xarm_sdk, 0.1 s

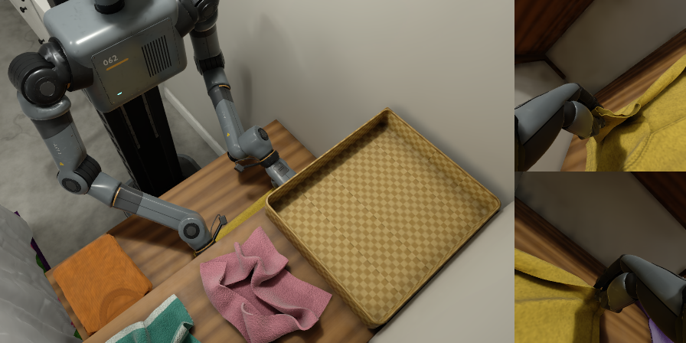R 634 -96 825, 41 0 -91, 91 0 41, 0, tips 16 44 121, 24 57 125, 6 58 125, -13 51 121. L 535 191 859, 40 4 -92, -91 -10 -40, 0, tips 16 -47 120, 24 -58 125, 6 -57 124, -13 -51 121. Base. Camera 875 -259 2010, -37 33 -87, 64 77 2
right.set_servo_cartesian([634.1, -95.9, 824.6, 155.9, -0.1, 90.0])
right.set_gripper_position(0)
right.move_thumb(16.0, 44.4, 120.6)
right.move_index(24.4, 57.0, 124.6)
right.move_middle(5.6, 58.0, 124.8)
right.move_ring(-12.9, 50.7, 121.4)
left.set_servo_cartesian([534.9, 190.8, 858.7, -156.5, 0.0, -83.8])
left.set_gripper_position(0)
left.move_thumb(15.9, -47.4, 120.3)
left.move_index(24.5, -57.7, 124.8)
left.move_middle(5.6, -57.0, 124.0)
left.move_ring(-12.9, -51.2, 121.1)
base.move(0.0, 0.0, 0.0)

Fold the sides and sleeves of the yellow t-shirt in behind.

right.set_servo_cartesian([634.2, -96.9, 831.9, 155.3, -0.1, 90.0])
right.move_thumb(21.8, 72.7, 104.2)
right.move_index(22.4, 34.2, 113.7)
right.move_middle(5.6, 45.7, 118.9)
right.move_ring(-13.0, 51.1, 121.4)
left.set_servo_cartesian([534.6, 190.7, 858.9, -156.6, 0.0, -83.7])
left.move_thumb(21.9, -75.0, 104.1)
left.move_index(22.5, -35.8, 114.4)
left.move_middle(5.6, -46.2, 118.7)
left.move_ring(-13.0, -51.1, 121.1)
